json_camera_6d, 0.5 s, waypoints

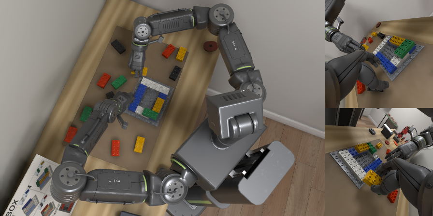R -96 -159 1339, -10 27 96, -16 94 -29, 27, tips 13 18 104, 20 58 105, 6 58 105, -9 35 47, -18 35 43. L -149 -6 1302, -9 28 96, -55 78 -28, 51, tips 12 -7 104, 20 -71 105, 5 -71 105, -8 -34 56, -18 -33 50. Base. Camera 1346, 10 -27 -96
{"right": {"position": [-0.096, -0.159, 1.339], "rotation": [0.982, 0.180, 0.049, -0.159, 0.944, -0.288], "gripper": 0.027, "thumb": [0.013, 0.018, 0.104], "index": [0.020, 0.058, 0.105], "middle": [0.006, 0.058, 0.105], "ring": [-0.009, 0.035, 0.047], "little": [-0.018, 0.035, 0.043]}, "left": {"position": [-0.149, -0.006, 1.302], "rotation": [0.828, 0.555, -0.082, -0.554, 0.784, -0.281], "gripper": 0.051, "thumb": [0.012, -0.007, 0.104], "index": [0.020, -0.071, 0.105], "middle": [0.005, -0.071, 0.105], "ring": [-0.008, -0.034, 0.056], "little": [-0.018, -0.033, 0.050]}, "base": [0.000, 0.000, 0.000]}

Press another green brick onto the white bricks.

{"right": {"position": [-0.082, -0.149, 1.338], "rotation": [0.995, -0.001, 0.098, 0.028, 0.962, -0.273], "gripper": 0.013, "thumb": [0.014, 0.033, 0.101], "index": [0.019, 0.050, 0.103], "middle": [0.005, 0.051, 0.103], "ring": [-0.008, 0.035, 0.048], "little": [-0.018, 0.035, 0.043]}, "left": {"position": [-0.168, -0.004, 1.299], "rotation": [0.916, 0.401, -0.026, -0.390, 0.873, -0.292], "gripper": 0.051, "thumb": [0.012, -0.007, 0.104], "index": [0.020, -0.071, 0.105], "middle": [0.005, -0.071, 0.105], "ring": [-0.008, -0.034, 0.055], "little": [-0.018, -0.033, 0.049]}, "base": [0.000, 0.000, 0.000]}
